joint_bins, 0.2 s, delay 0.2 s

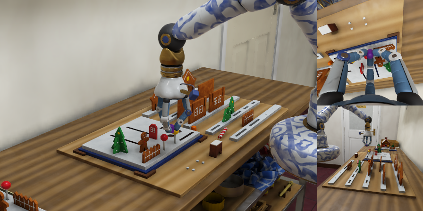R joints -53 42 -55 103 42 58 -40, 508 109 905, -1 1 -100, 93 36 0, 13, tips 0 -15 146, 13 8 146, -11 7 145. Torso joints 513. Camera 314 1274 1397, 18 -92 -34, -98 -20 1

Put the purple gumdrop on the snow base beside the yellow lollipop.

150 132 132 126 130 126 109 0 128 128 128 128 128 128 128 128 128 128
